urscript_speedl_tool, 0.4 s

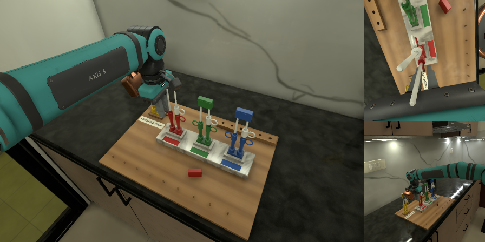R -86 461 485, 9 99 -5, -48 -1 -87, 14. Camera 587, -4 72 69, 100 6 0

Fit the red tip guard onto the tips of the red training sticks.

speedl(in_tool([0.015, 0.000, -0.156, 0.00, 0.00, 0.00]), a=5)
rq_move(223)
